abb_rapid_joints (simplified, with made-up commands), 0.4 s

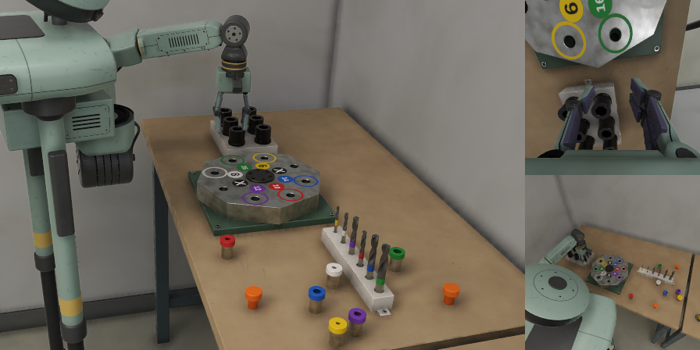R joints -83 107 70 109 66 103 77, 613 177 129, -1 -1 -100, -95 32 1, 58. Torso joints 607. Base. Camera -100 -1281 787, 44 78 -44, 88 -46 5
MoveAbsJ [-82.7,107.3,69.9,108.7,66.1,102.8,76.7], v10, fine, tool0;
g_MoveTo 57.7;
Set_torso [607.0];
Set_base [0.0,0.0,0.0];

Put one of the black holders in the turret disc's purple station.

MoveAbsJ [-80.2,106.4,74.7,98.5,71.1,102.3,79.1], v200, fine, tool0;
